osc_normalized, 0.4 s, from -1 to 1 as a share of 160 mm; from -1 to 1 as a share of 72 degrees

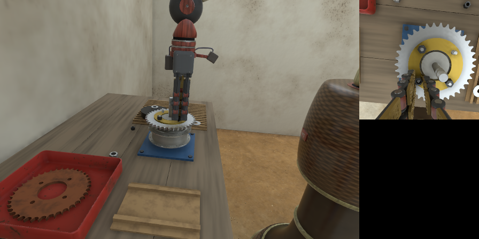R 611 197 130, 0 0 -100, 33 -95 0, 13. Camera 465 744 356, 23 -89 -40, -96 -28 6

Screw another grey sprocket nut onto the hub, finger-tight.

[-0.007, 0.001, -0.002, -0.006, 0.002, -0.692, 0.86]
